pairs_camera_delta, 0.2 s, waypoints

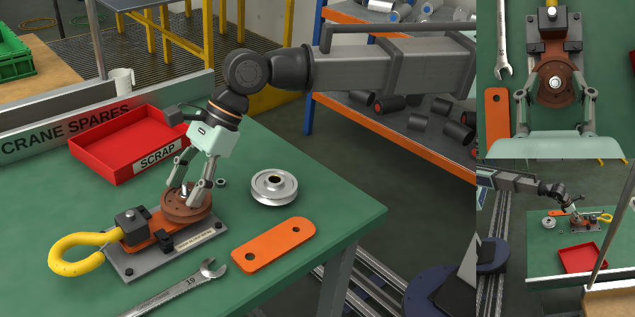R -92 54 784, -45 87 21, -60 -47 65, 54. Base. Camera 581, 0 -81 -59

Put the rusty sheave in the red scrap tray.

position x=+0 y=+0 z=+0 grip=-40 | base forward=+0 left=+0 turn_left=+0.0
